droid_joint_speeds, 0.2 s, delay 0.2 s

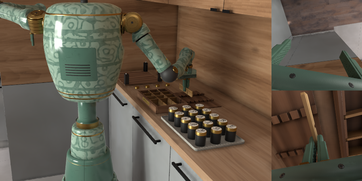R joints -11 35 31 100 83 -130 7, 266 -546 77, 0 -2 -100, -36 93 -2, 5. L joints 114 65 -115 103 130 -102 68, 426 369 303, 0 0 -100, 0 100 0, 110. Torso joints 524. Base. Camera -1687 -367 674, 95 6 -30, 7 -100 1

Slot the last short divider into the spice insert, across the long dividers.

[-0.30, -0.23, 0.17, 0.45, 0.03, -0.12, 1.21, 1.00, 0.00, -0.01, 0.00, -0.01, 0.01, 0.00, 0.00, 0.00, -0.002, 0.000, 0.000, 0.00]
